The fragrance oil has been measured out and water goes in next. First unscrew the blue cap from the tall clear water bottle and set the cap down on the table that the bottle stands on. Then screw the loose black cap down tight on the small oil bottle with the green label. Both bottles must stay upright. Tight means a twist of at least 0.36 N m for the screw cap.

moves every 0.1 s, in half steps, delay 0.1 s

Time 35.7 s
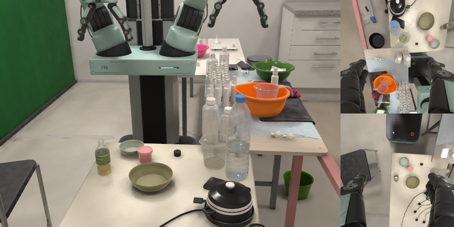C523 R438565584500600500599500490153t500408677i515590678m485590678e395478659 L557554571500600500400500510152t500592677i515409678m485409678e555478659

hold
R510506499498504498500t500504500i500497500m500497500 L500504494500518500500t500496500i500504500m500504500
R526516496492508494500t500507500i500493500m500493500 L499512482500544500500t500493500i500508500m500508500
R545526491489514487500t500510500i500490500m500490500 L500518474500562500500t500490500i500510500m500510500
R555532489487520481500t500510500i500490500m500490500 L500520472500568500500t500490500i500510500m500510500
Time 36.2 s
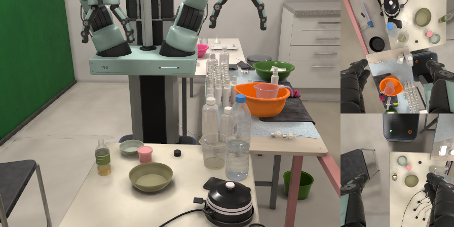C523 R442568583503600497599496486148t500414677i515585679m485585679e395478659 L557555568500600500405500530148t500586677i515416678m485416678e555478658

R561536490485524477500t500509500i500490500m500490500 L500518472500568500500t500491500i500510500m500510500
R563538488486526473500t500507499i500490499m500490499 L500518472500566500500t500493500i500510500m500510500
R565538488490528471500t500506499i500490499m500490499 L500518472500566500500t500494500i500510500m500510500
R565538486492530469500t500506500i500491500m500491500 L500518472498568500500t500494500i500511500m500511500
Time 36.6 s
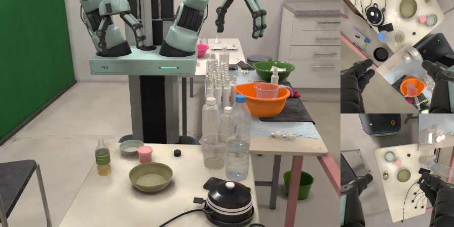C523 R456576580517597485593479470124t500425677i515571678m485571678e396478659 L557559562500600501431500572124t500575677i515429678m485429678e555481651

R567538488494530470500t500507500i500496500m500496500 L500518472498568500500t500493500i500511500m500511500
R567540488496530468500i500499500m500499500 L500518472500566500500t500493500i500511500m500511500
R565540486498532468500t500506501i500492500m500492500 L500518472500566500500t500492500i500511500m500511500
R565540486502534466500t500497500i500498500m500498500 L500518472500568500500t500492500i500511500m500511500
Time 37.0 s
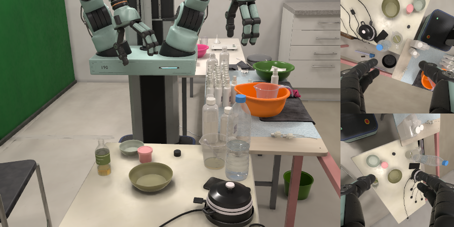C523 R470584576533591476577459452111t500432677i515565678m485565678e397479655 L557563556500600501474499597103t500567677i515442678m485442678e556485645

R567540488502534466500t500500499 L500518472498568500500t500491500i500511500m500511500
R565540488504536466500t500502500i500499500m500499500 L500520472498566500500t500491500i500512500m500512500
R565540486504532466500t500503500i500501500m500501500 L500518472500566500500t500491500i500505500m500505500
R565542488502528468500t500502500 L500518472500568500500t500491500i500505500m500505500
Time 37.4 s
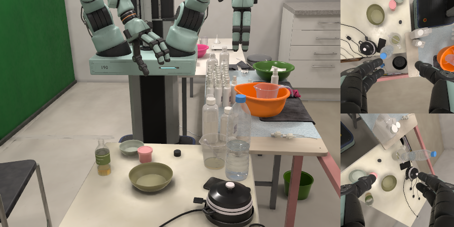C523 R485592573547583469551446434106t500434677i515562678m485562678e402482649 L557567550500600500524500597078t500556677i515455678m485455678e557489640

R565542486500526470500 L500518472500568500500t500491500
R569540488502526468500 L500518474500568500500t500490500
R569540488504526466500 L500518472498566500500t500492499i500508499m500509499
R565542486508530464500 L500518472498566500500t500499500i500501500m500501500e510526477
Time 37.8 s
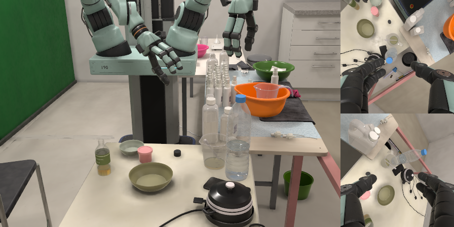C523 R499600570557572460524438425106t500435676i515563678m485563678e407489640 L557571545500600501568500574064t500545677i515458678m485458678e557494633

R567542486512534463500 L500520474500568500500t500499500e510528475
R569540488517538459500 L502522474500568500500
R567540486519542455500 L498524476500568500500
R565542486521542455500 L497524478498566500500
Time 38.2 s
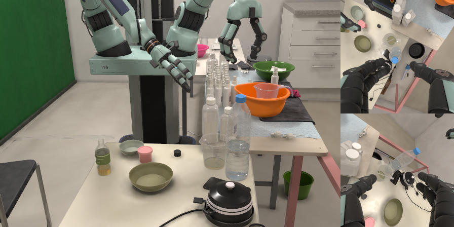C523 R514609567564559451488445417106t500435676i515563678m485563678e412501627 L557576539500600500595500532061t500543677i515459678m485460678e559499628

R565542484521540453500 L499526480498566500500
R567542480519540451500 L501528482500568500500
R562544472517540447500e526628442 L501530484500568498500
R558544466516540445500e543622457 L499530488498568500500
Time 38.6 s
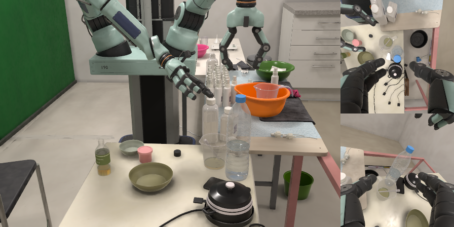C523 R527617562565546439448469421106t500435676i515563678m485563678e416522614 L557582535500600501598500483061t500543677i515459678m485459678e559504623

R552540463511534447500e544616469 L499530490498568500500
R547536461507526452500 L500532494500566500500
R539532460504516468500 L500532494500566500500
R530526464501508486500 L500532496500566500500
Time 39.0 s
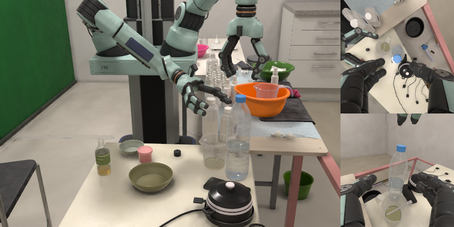C523 R538625554563528428425497434106t500435676i515563678m485563678e425546607 L556588533500600500578500438061t500543677i515459678m485459678e561508621

R526518474498502496500 L500534500500550500500
R519516477 L500538500500524500500
R511510485 L498530500
hold
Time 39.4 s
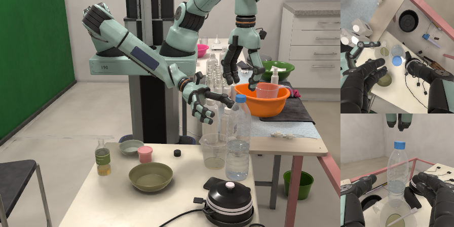C523 R543629548563526427424500435106t500435676i515563678m485563678e429556606 L557596532500600500557500418061t500543677i515459678m485459678e563512620

R502500500
R500500500
Lt500499500i500501500m500501500
R509504489t500504500i500496500m500496500 L498516500t500496500i500504500m500504500
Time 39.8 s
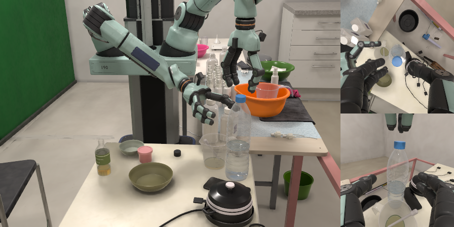C523 R543629547563526427424500435106t500435676i515563678m485563678e430556606 L556597532500600500557500418061t500543677i515459678m485459678e563512619

R524512471t500505500i500495500m500495500 L496538498t500495500i500505500m500505500
R537518456t500505500i500495500m500495500 L496554496t500494500i500505500m500505500
R541520451i500495500m500495500 L498552496t500494500i500506500m500506500e513524491
R539516454t500502500i500495500m500495500 L498534500t500494500i500506500m500506500
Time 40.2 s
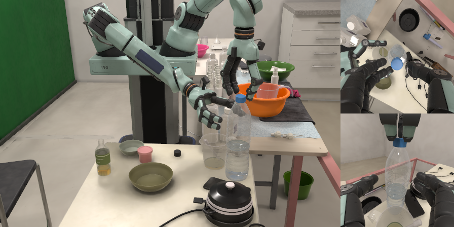C523 R549632541563526427424500435096t500440676i515558678m485558678e434560607 L556605532500600500557500418051t500537677i515464678m485464678e564515618

R532514464t500502500i500495500m500495500 L498514500t500494500i500506500m500506500
R522508475t500503500i500495500m500495500 Lt500494500i500506500m500506500
Rt500503500i500495500m500495500 Lt500494500i500506500m500506500
Rt500504500i500495500m500495500 Lt500494500i500506500m500506500
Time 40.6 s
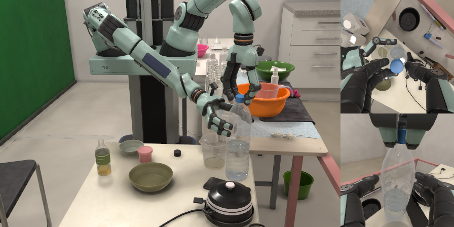C523 R555634534563526427424500435088t500442676i515553678m485553678e442565609 L556608532500600500557500418036t500530677i515471678m485471678e565517617

Rt500504500i500495500m500495500 Lt500494500i500506500m500506500
Rt500505500i500499500m500495500 Lt500494500i500506500m500506500
Rt500505500i500501500m500495500 Lt500499500i500501500m500506500
Rt500505500m500501500 Lt500500499m500506499
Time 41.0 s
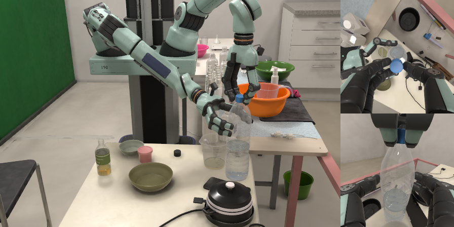C523 R555634534563526427424500435080t500447676i515550678m485548678e442565609 L556608532500600500557500418025t500525678i515476679m485478678e565517617

Rt500501500i500499500m500499500 Lm500502500
Rt500514499i500488499m500488499 Lt500483494i500513496m500509496
Rt500527495i500477497m500476496 Lt500473489i500520493m500516493
Rt500536491i500471495m500469494 Lt500473489i500521493m500518493
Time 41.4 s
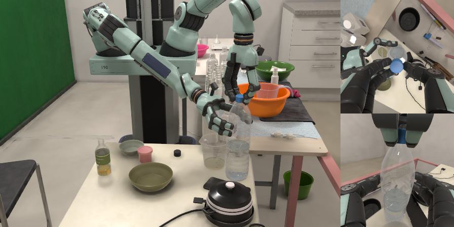C523 R555634534563526427424500435075t500451677i515549678m485548678e442565609 L556608532500600500557500418022t500524677i515477678m485481678e565517617

Li500521492
Rt500537490i500470494m500469493 Lt500473488i500523491m500519492
Rm500469493 Lt500470486i500526490m500521491
Lt500467484i500528489m500524490
Lt500467483i500529488m500524489
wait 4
L500496502
hold
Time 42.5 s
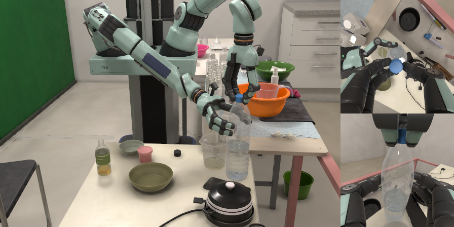C523 R555634534563526427424500435069t500454676i515546678m485545678e442565609 L556608532500600500557500418020t500522676i515477678m485482677e565517617

hold
hold
L500496500498488500500
L500496500498474500500
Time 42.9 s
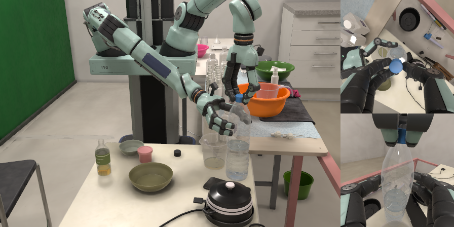C523 R555634534563526427424500435069t500454676i515546678m485545678e442565609 L556608532500600500557500418020t500522676i515477678m485482677e565517617

L500496500500460500500
L500496500500448500500
L502496500500436500500
L502496500500428500500
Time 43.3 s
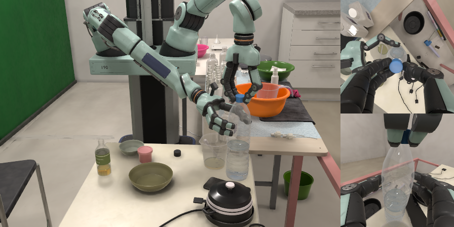C523 R555634534564526427425500434069t500455675i515546678m485545678e442565609 L556608532500600500576500436020t500522676i515477678m485482677e564516617

L502496500500420500500
L502496500500420500500
L502496502500448498500
L500496500498480498500
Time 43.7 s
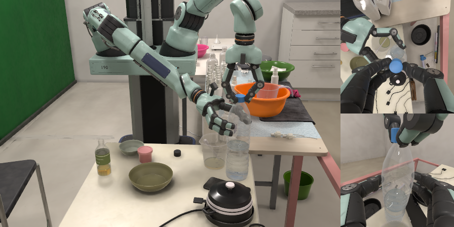C523 R555634534563526427425500434069t500455675i515546678m485545678e442565609 L556608532499600500599501484020t500522676i515477678m485482677e562515617

hold
L500496502500500500500
hold
L500496500
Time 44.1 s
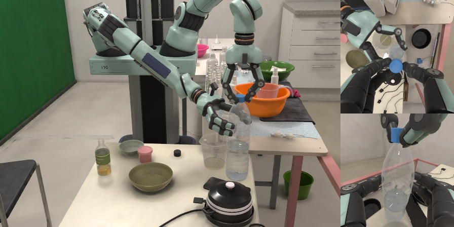C523 R555634534563526427424500435069t500455675i515546678m485545678e442565609 L556608532500600500600500493020t500522676i515477678m485482677e562514617

Rt500534491m500469492
L500496500500494500500
L500496502500466500500
L502496502500436500500
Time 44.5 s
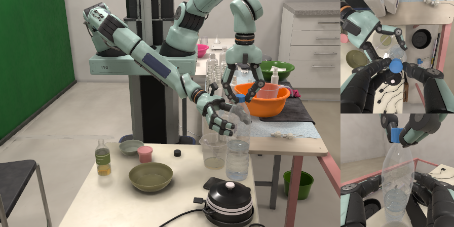C523 R555634534563526427424500435069t500455675i515546678m485545678e442565609 L556608532500600500600500495020t500522676i515477678m485482677e562515617

L502496502500420498500e496494504
L502496502500416498500
L500496504500414500500
L500496504500412500500
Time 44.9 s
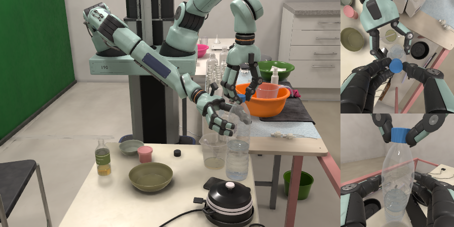C523 R555634534563526427424500435069t500455675i515546678m485545678e442565609 L557608532500600500589500546020t500522676i515477678m485482677e561514617

L500496504500412498500
L500496502500414498500
L500496502500414500500
L500496504500414500500
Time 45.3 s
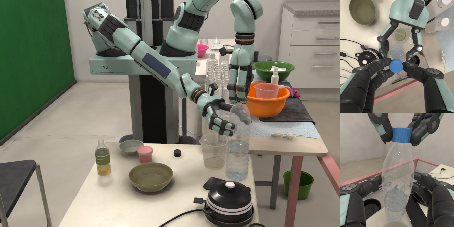C523 R555634534563526427424500435069t500455675i515546678m485545678e442565609 L557608532500600500543500590020t500522676i515477678m485482677e558512617

L498496504500412500500t500467484i500530487
L498496504500412500500
L498496502500412498500
L498496502500412498500e488494499
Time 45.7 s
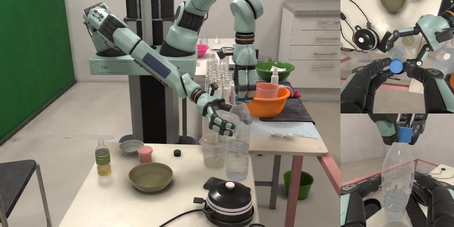C523 R555634534563526427424500435069t500455675i515546678m485545678e442565609 L556608533499600500481500598020t500522676i515477678m485482677e555510617

L498496502500410500500
L498496502500410500500
L498496500500410500500
L496496500500410500500
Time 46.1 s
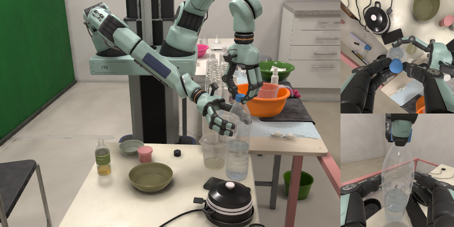C523 R555634534563526427424500435069t500455675i515546678m485545678e442565609 L556608533500600500425500566020t500522676i515477678m485482677e552508617

L498496500500408500500
L498496500500408500500
L498496500500410500500
L498496500500410500500
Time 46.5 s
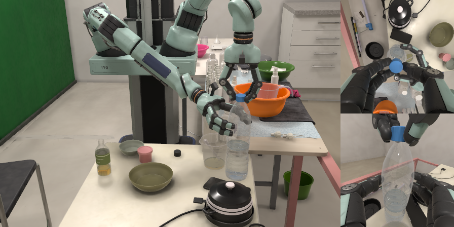C523 R555634534563526427424500435069t500455675i515546678m485545678e442565609 L555608533500600500400500505020t500522676i515477678m485482677e548507616

L498496498500408500500
L498496498500406500500e484500495
L498496498500406500500
L500496498500406500500
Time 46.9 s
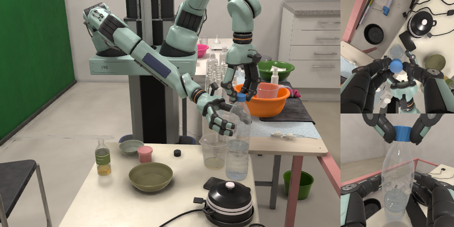C523 R555634534563526427424500435069t500455675i515546678m485545678e442565609 L555608533500600500419500441020t500522676i515477678m485482677e544507615

L500496498500406500500
L500496498500406500500
L502496498500406500500
L502494498500406500500
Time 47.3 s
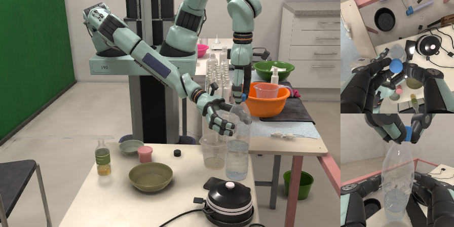C523 R555634534563526427424499435069t500455675i515546678m485545678e442565609 L555607532500600500476500403020t500522676i515477678m485482677e539507614

L502494500498416500500
L500496500498452500500
L500496502500484500500
hold
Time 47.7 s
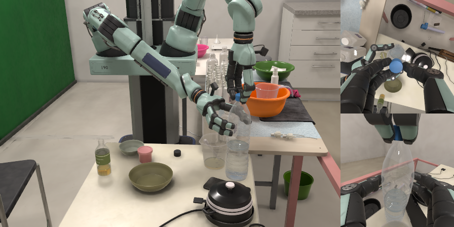C523 R555634534563526427424499435069t500455675i515546678m485545678e442565609 L555607532500600500531500405020t500522676i515477678m485482677e535507613

hold
L500498500
hold
hold
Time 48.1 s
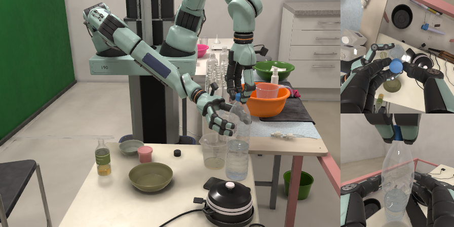C523 R555634534563526427424499435069t500455675i515546678m485545678e442565609 L555607532500600500532500405020t500522676i515477678m485482677e535508613

L500498502
L500500500
hold
hold
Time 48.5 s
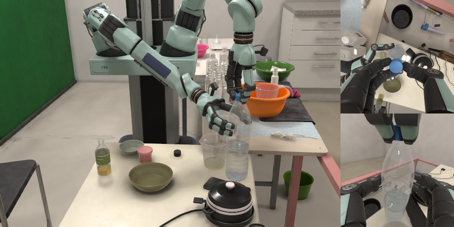C523 R555634534563526427424499435069t500455675i515546678m485545678e442565609 L555607532500600500532500405020t500522676i515477678m485482677e534508612

hold
L500496502500502500500t500472487i500526489m500520492
L500496502500506500500t500488496i500511496m500508497
L500496502498508500500t500501500i500500501m500499500
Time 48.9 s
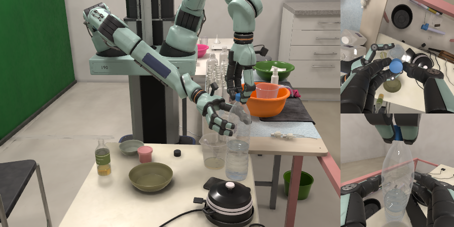C523 R555634534563526427424499435069t500455675i515546678m485545678e442565609 L555607532500600500531501405020t500522676i515477678m485482677e535508612

L500496502498512500500i500499500
L500496502500522500500
L502496500500538500500t500500499i500500499m500499499
L502496500500562500500t500501499i500498499m500498499
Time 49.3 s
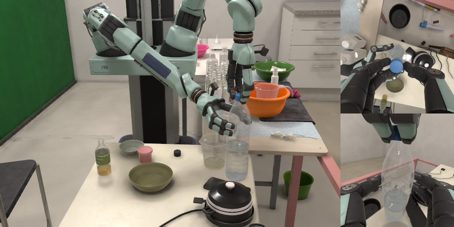C523 R555634534563526427424499435069t500455675i515546678m485545678e442565609 L555607532500600500521500402025t500525677i515475679m485481678e535507613

L502496502500582500500t500505499i500495499m500492500
L502496502500590500500t500507500i500494500m500490501
Rt500533492i500470493 L500496502500592500500i500497500m500491501
L500498502500594500500t500501500m500496500
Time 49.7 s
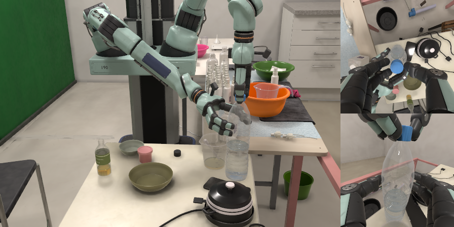C523 R555634534563526426424499435069t500455675i515546678m485545678e442565609 L556606532500600500467500405034t500529676i515471678m485474677e539507614

L500498502500594500500t500499500i500501500m500500501
L502498502500592500500m500501500
L500498502500592500500
L500498502500594500500
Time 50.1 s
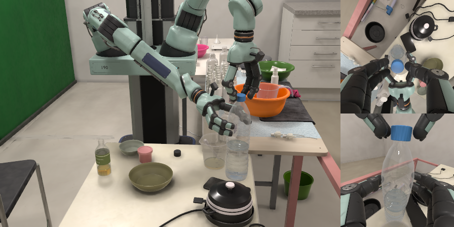C523 R555634534563526427424499435069t500454676i515546678m485545678e442565609 L556606532500600500415500448038t500531676i515470678m485470678e544507615

L500498500500592500500
L500500500500590500500e526506504
L500500500500590500500
L500500502500590500500
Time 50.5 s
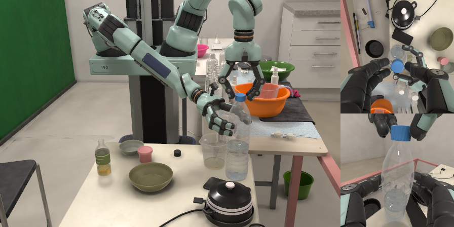C523 R555634534563526427424499435069t500454676i515546678m485545678e442565609 L556606532500600500401500513037t500530676i515471678m485471678e548507616

L498500502500588500500
L498500500500588500500
L500498500502590500500
L500498500502586500500
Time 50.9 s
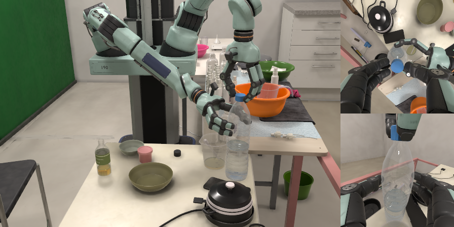C523 R555634534563526427424499435069t500454676i515546678m485545678e442565609 L556606532500600500430501571037t500530676i515471678m485471678e552508617

L500500500500556500500
hold
hold
hold
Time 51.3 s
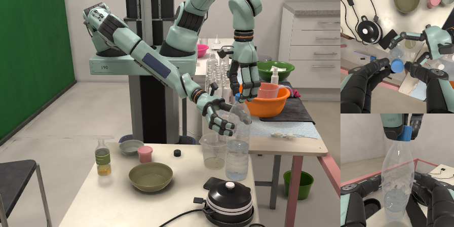C523 R555634534563526427424499435069t500454676i515546678m485545678e442565609 L556606532500600500465500594037t500530676i515471678m485471678e554509617

Lt500498500i500503500m500503500
L500500502500496500500t500496500i500505500m500505500
L500500502500494500500i500505500
L500500500500494500500t500496500i500505500m500505500
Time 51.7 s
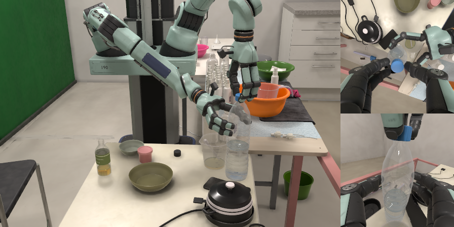C523 R555634534563526427424499435069t500454676i515546678m485545678e442565609 L556606532500600500463500593033t500529676i515473678m485473678e554509617

L500498500500492500500t500501500i500505500m500505500
L500498500500488500500i500505500m500505500
L500498500500478500500i500501500m500505500
L500500500500464500500i500499500m500505500
